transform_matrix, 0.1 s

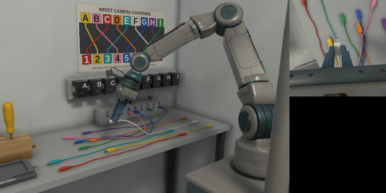R 460 295 117, 13 40 -91, 96 -27 2, 15. Camera -347 766 401, 78 -59 -21, -60 -80 2
matrix: 0.236 0.963 0.127 0.460 0.878 -0.267 0.398 0.295 0.417 0.017 -0.909 0.117; gripper: 0.015

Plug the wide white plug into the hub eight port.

matrix: 0.362 0.916 0.175 0.448 0.838 -0.402 0.370 0.264 0.409 0.013 -0.912 0.158; gripper: 0.000
